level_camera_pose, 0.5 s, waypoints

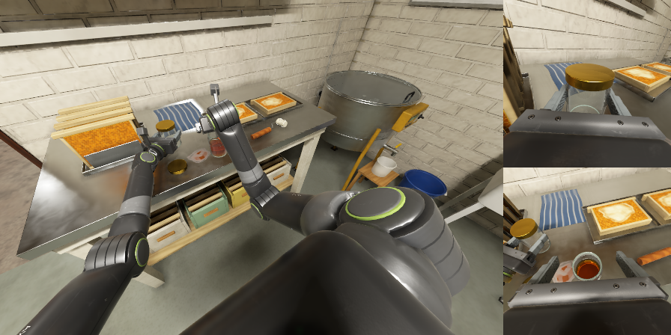R -134 349 541, -30 62 73, 93 0 38, 110. L -349 420 600, 2 10 99, 100 0 -2, 71. Camera 479, 0 73 69, 100 0 0
R467587385470562573593500538110 L413605400502510599600500498071

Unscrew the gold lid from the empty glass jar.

R466597386470562573593500538103 L413605400502510599600500498061
